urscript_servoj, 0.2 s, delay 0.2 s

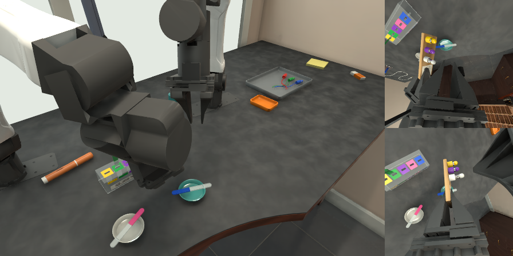R joints 32 21 86 66 54 44, 300 -5 142, -22 55 -81, 23 83 50, 8. L joints 46 0 97 63 96 6, 286 83 158, 31 -19 -93, 62 78 5, 20. Camera 623 -146 447, -66 43 -61, 54 84 0
servoj([0.5547, 0.3628, 1.4970, 1.1521, 0.9490, 0.7705]) # right
rq_move(228) # right
servoj([0.8035, -0.0083, 1.6895, 1.0981, 1.6670, 0.1053]) # left
rq_move(188) # left

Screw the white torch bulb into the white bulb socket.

rq_move(255) # right
servoj([0.5853, 0.0815, 1.6166, 1.2140, 1.3544, 0.4957]) # left
